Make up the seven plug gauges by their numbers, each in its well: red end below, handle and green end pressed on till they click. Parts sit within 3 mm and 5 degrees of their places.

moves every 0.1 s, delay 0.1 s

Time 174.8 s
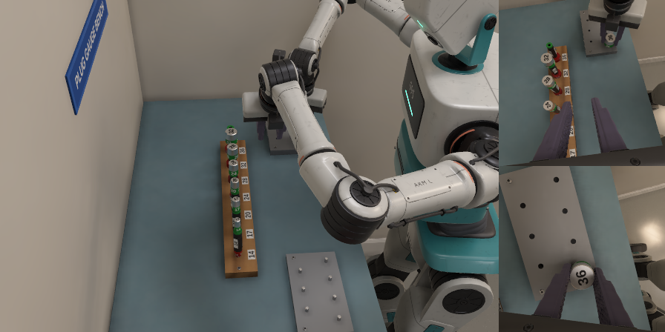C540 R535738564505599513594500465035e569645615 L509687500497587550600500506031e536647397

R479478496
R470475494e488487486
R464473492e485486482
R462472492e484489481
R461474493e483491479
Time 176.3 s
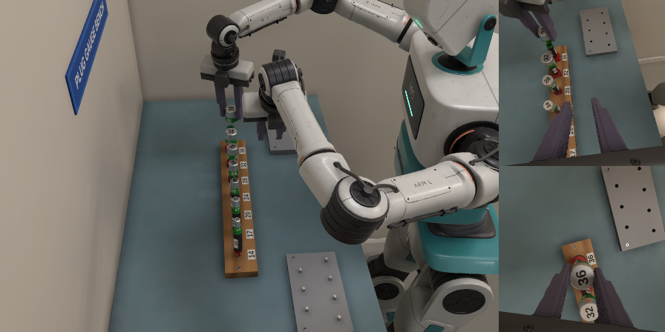C540 R485712555505599513594499465035e546639584 L509687500497587550600500506031e536647397

hold
hold
R500503500
R499507500
R499508500
R500506500
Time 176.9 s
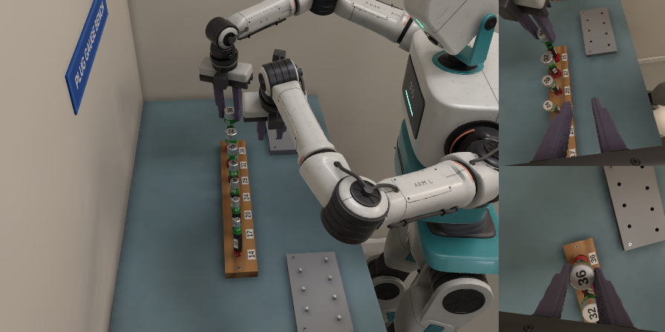C540 R485714555505599513594500465035e546639584 L509687500497587550600500506031e536647397

R500505500
R500506500
R500508500
R500509500
R500511500
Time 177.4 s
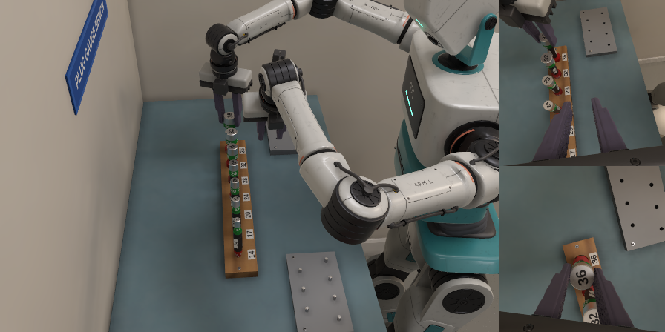C540 R485718555505599513594500465035e545641584 L509687500497587550600500506031e536647397

R500515500
R500520501
R500523501
R500524501
hold
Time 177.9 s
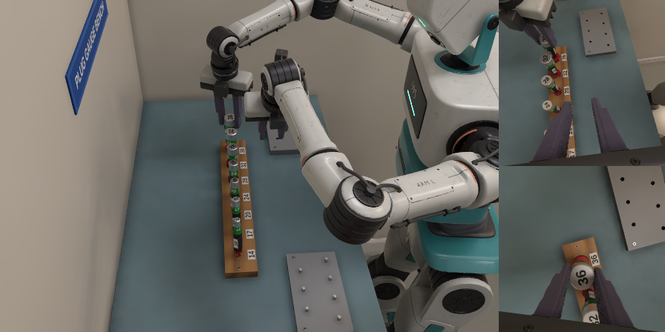C540 R485719554504599513594501465035e545642584 L510687499497587550600500506031e536647397

hold
hold
R500512501
R500504501499499499512
R500502501
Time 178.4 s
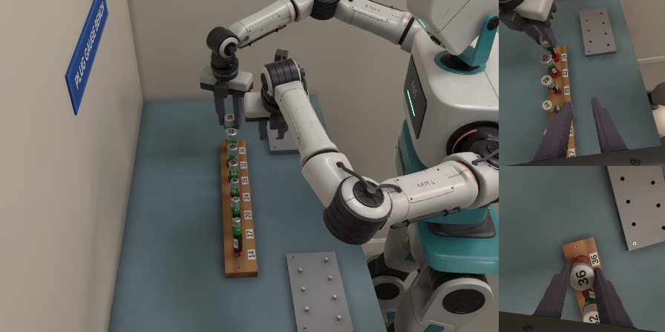C540 R485719554505599513594500465035e545642584 L510687499497587550600500506031e537647397

hold
hold
R500500500
R500495500
R500489500
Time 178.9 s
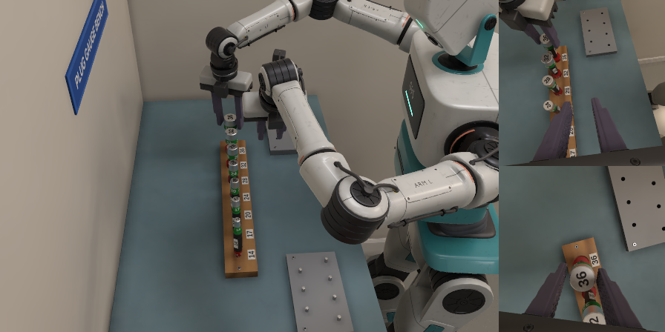C540 R485720555505599513594500465047e545642585 L509687500497587550600500506031e536647397

R500482500
R502478500500500500520
R512480505
R524483510
R532486514
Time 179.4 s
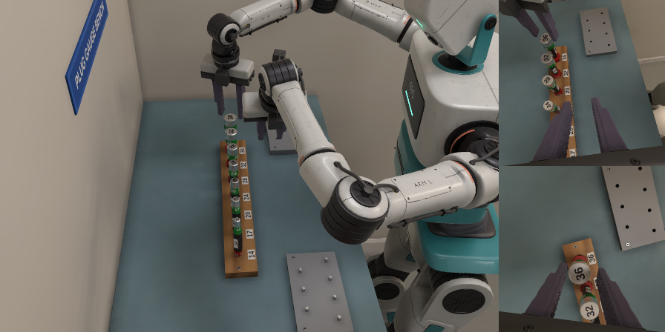C540 R487710555505599513594500465047e548638587 L509687500497587550600500506031e536647397

R535488514e523487528
R532492512
R526496510
R518499507
R510501504
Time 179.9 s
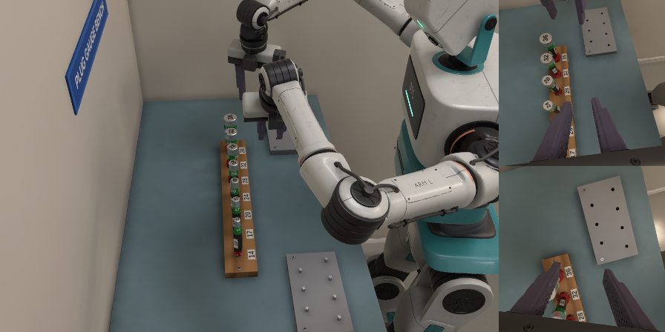C540 R504705562504599513594501465067e559632601 L509687500497587550600500506031e536647397

R505501502
hold
hold
hold
hold
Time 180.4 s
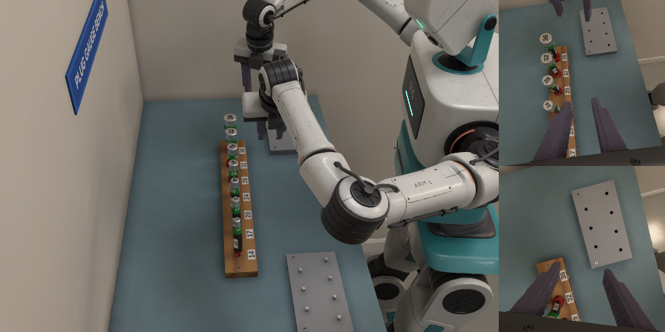C540 R507705563505599513594500465067e561632603 L509687500497587550600500506031e536647397

hold
hold
hold
hold
hold
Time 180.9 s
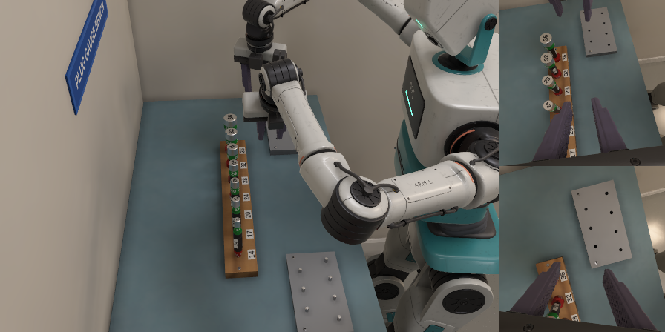C540 R507705563505599513594500465067e561632603 L509687500497587550600500506031e536647397

done
